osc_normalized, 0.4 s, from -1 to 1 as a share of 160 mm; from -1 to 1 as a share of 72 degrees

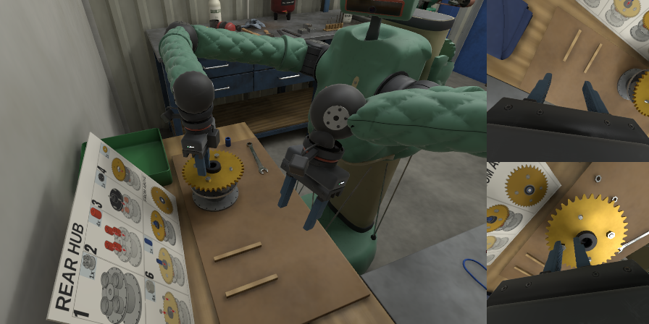R 720 132 145, 0 -1 -100, -64 -77 1, 22. L 626 397 190, 30 5 -95, 16 -99 0, 60. Camera 882 674 616, -35 -69 -63, -89 47 -1

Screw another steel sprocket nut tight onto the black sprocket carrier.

[0.041, -0.419, 0.037, 0.002, 0.000, 0.552, 0.59, 0.001, -0.001, 0.000, 0.000, 0.000, 0.000, -0.09]
